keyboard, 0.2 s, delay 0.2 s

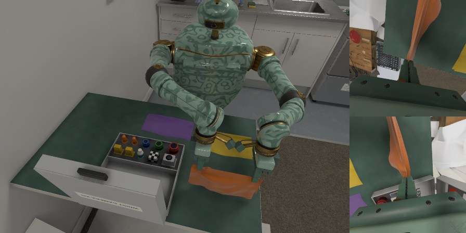R 99 653 440, -5 98 -20, -21 -20 -96, 2. L 281 654 394, -4 98 -20, 22 20 95, 2. Base. Camera 798, 1 69 73, 100 -1 0

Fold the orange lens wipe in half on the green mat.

R> d2 f7 w12 k1 x2 L> d3 f7 w11 k1 x2
